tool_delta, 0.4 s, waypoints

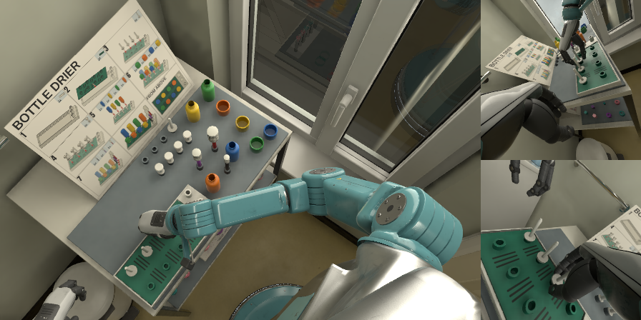R -185 999 193, -1 100 -2, -97 -1 26, 20, tips 14 27 125, 21 62 126, 5 62 125. L -348 952 20, 0 100 0, -11 0 -99, 30, tips 15 -24 125, 21 -69 126, 4 -69 125. Base. Camera 1035, 1 93 36, 100 -1 0

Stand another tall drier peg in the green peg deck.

R500500500499499500503t500499500i500502500m500502500 L501500500500500500501t500500500i500499500m500500500 B500500499
